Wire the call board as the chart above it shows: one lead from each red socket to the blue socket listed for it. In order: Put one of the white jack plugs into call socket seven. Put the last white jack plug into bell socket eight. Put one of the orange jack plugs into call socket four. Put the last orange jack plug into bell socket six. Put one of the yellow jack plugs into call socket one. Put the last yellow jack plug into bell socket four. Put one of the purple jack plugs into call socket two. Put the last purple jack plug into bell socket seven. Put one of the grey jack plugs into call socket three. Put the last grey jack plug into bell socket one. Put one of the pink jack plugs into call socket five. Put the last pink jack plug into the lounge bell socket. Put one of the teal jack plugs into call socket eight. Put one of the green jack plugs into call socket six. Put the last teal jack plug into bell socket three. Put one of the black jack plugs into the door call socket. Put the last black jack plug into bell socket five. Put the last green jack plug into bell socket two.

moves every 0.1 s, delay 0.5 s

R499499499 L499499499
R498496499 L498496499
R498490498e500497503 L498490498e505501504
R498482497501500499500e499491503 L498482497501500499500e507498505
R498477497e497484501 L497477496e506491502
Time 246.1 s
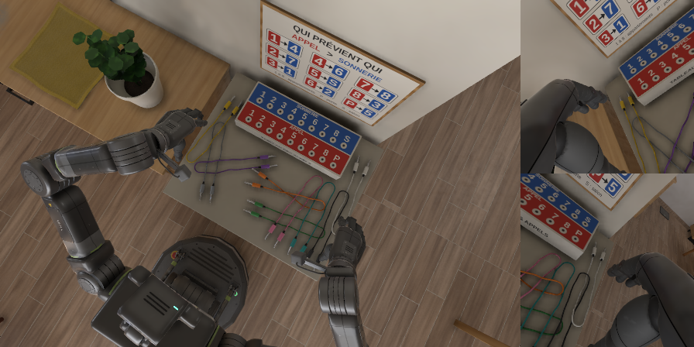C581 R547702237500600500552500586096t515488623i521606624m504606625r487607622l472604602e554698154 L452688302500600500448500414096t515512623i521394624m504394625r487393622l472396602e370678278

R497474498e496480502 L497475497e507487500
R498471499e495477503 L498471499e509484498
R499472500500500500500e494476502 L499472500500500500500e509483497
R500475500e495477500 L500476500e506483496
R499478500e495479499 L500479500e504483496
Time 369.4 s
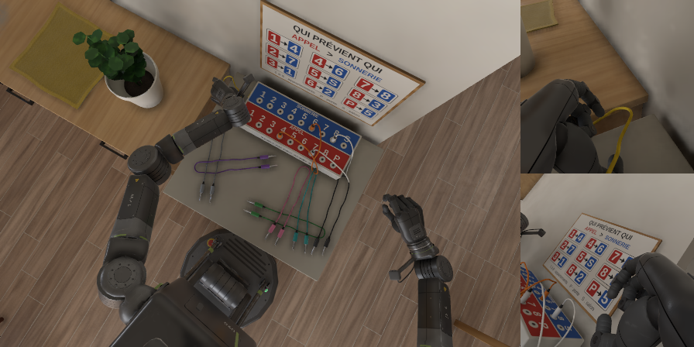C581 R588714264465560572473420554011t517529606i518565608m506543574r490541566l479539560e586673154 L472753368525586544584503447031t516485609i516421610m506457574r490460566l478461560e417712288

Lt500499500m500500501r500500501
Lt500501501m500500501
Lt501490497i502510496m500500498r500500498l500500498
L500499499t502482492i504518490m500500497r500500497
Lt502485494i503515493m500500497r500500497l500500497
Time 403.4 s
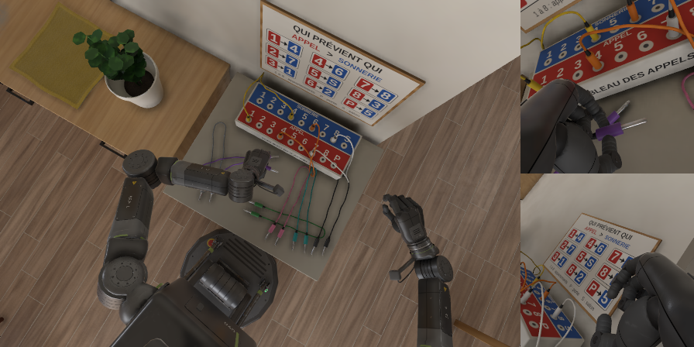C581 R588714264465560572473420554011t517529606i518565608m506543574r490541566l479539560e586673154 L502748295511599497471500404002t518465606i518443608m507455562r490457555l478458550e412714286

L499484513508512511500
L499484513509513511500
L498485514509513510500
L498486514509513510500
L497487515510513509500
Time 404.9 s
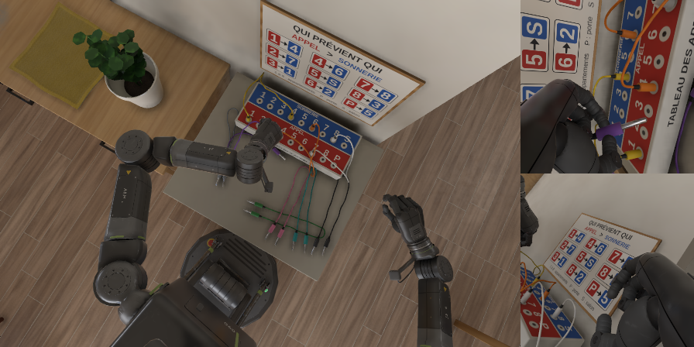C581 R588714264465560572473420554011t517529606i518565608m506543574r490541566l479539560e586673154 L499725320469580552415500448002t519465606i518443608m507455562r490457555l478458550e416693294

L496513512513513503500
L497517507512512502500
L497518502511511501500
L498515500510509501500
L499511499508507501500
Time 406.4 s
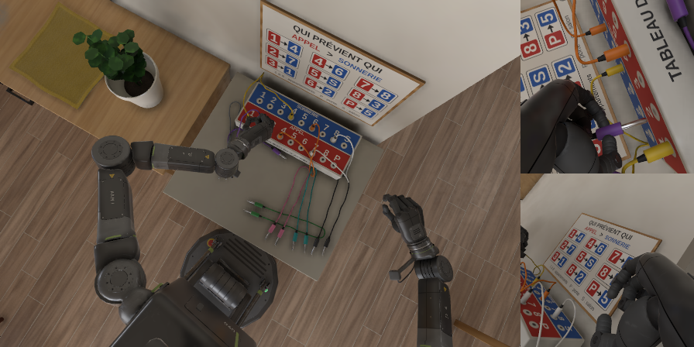C581 R588714264465560572473420554011t517529606i518565608m506543574r490541566l479539560e586673154 L497733335495539592400500494002t519465606i518443608m507455562r490457555l478458550e399696291

hold
L499500501500501493500
L499501502500501487500
L499504501500501491500t501487494i503513492
L500506500t501489494i503512492
L500507499501500499500
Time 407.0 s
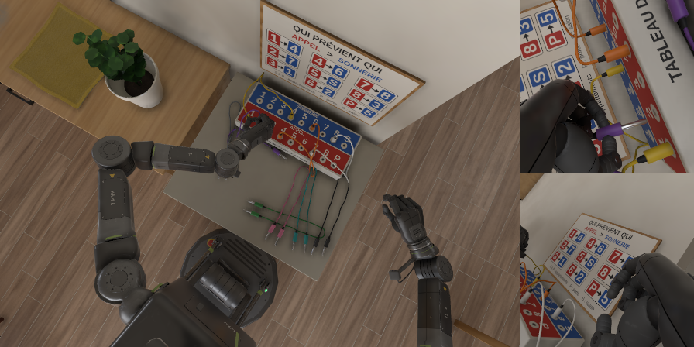C581 R588714264465560572473420554011t517529606i518565608m506543574r490541566l479539560e586673154 L497733335495539592400500494002t518466606i518443608m507455562r490457556l478458551e399697291

L499506499i503512493
L499504497
L499501496
L500500496
hold
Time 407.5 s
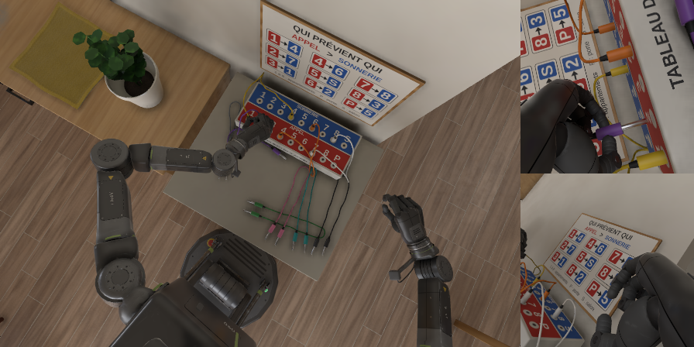C581 R588714264465560572473420554011t517529606i518565608m506543574r490541566l479539560e586673154 L497735336501539592401512496002t518466606i518443608m507455562r490457556l478458551e396700290

hold
hold
L499502499
L499505499
L499507499
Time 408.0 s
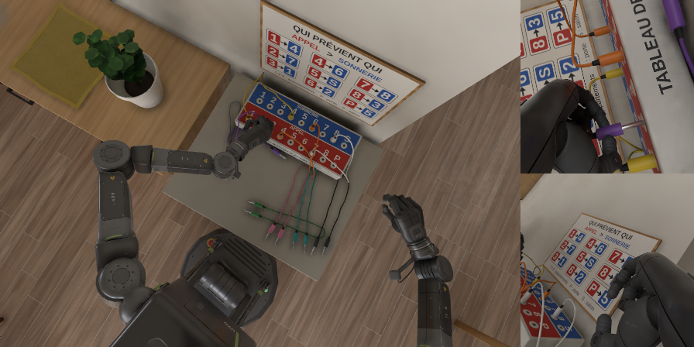C581 R588714264465560572473420554011t517529606i518565608m506543574r490541566l479539560e586673154 L497737335501539592401513496002t518466606i518443608m507455562r490457556l478458551e396701289

L498508499e501500500
L497509499t501487494i503513492
L497509500499500500500t501485492i503515490
L497511499t502482491i504517489
L497512499t503480489i505519487
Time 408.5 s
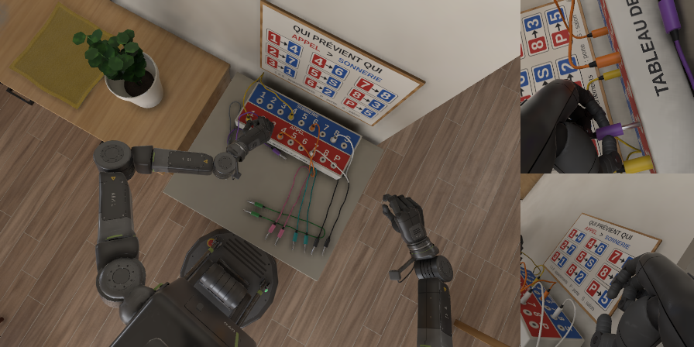C581 R588714264465560572473420554011t517529606i518565608m506543574r490541566l479539560e586673154 L497739335501539592401513496002t518466606i518443608m507455562r490457556l478458551e397702289

L496514499t504479487i505521485
L496514499t504477485i506523483
hold
hold
hold
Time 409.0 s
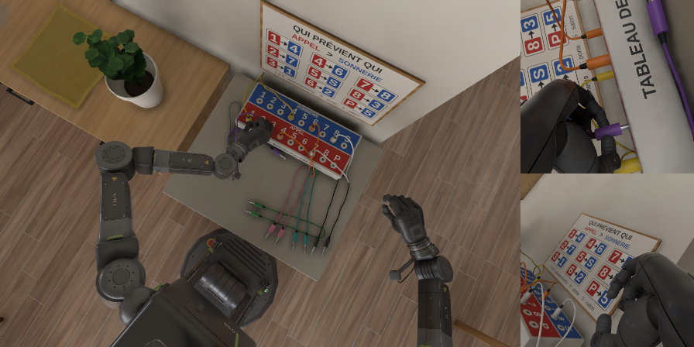C581 R588714264465560572473420554011t517529606i518565608m506543574r490541566l479539560e586673154 L497742335501539592401513496001t517465605i519443607m507455562r490457556l478458551e397702289

L496511498
L496513498
hold
hold
hold
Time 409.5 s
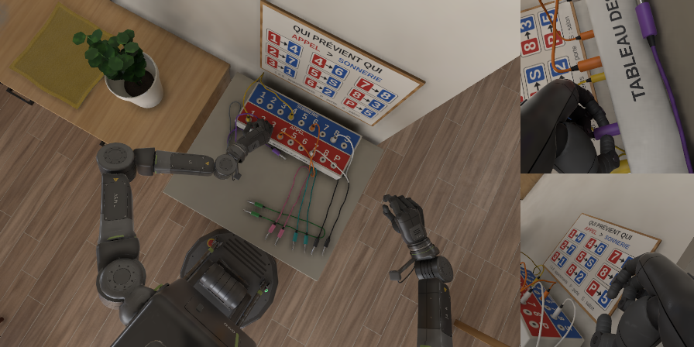C581 R588714264465560572473420554011t517529606i518565608m506543574r490541566l479539560e586673154 L497744335501539592401514495000t517464605i518442607m507455562r490457556l478458551e397704288

L498505499
L499499499t504483490i504519488
L499499499t501494497i501507497
Lt499500500i500500501
Lt499501500i500499500
Lt500501500i500499499
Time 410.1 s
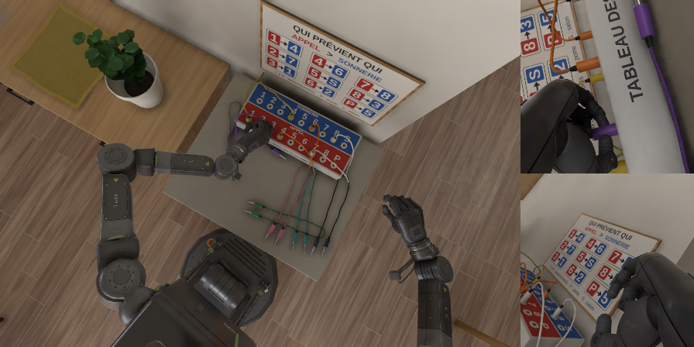C581 R588714264465560572473420554011t517529606i518565608m506543574r490541566l479539560e586673154 L497745335501538592401514495000t515463605i518442608m507455562r490457556l478458551e397704288

L499499500t500502501i500499499
Lt500506501i499495499m500501502r500501501l500501501
Lt501507501i499495499m500501506r500500503l501502504
Lt502504500r500501504l501501503
Li500499500m500500506r500501503l501502505
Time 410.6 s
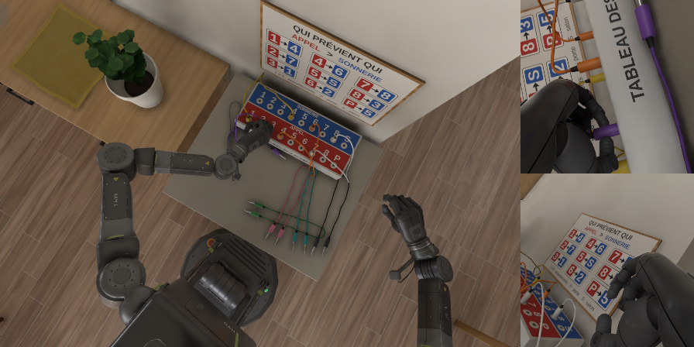C581 R588714264465560572473420554011t517529606i518565608m506543574r490541566l479539560e586673154 L497745335501539592401513495003t515465606i518440609m507455562r490457556l478458551e397704288

L500498499m500500506r500503504l500500503
L500495494t501499500r500502504l500500503
L499491489m500500503l500500502
L499487485r500500502
L499485483r500500502
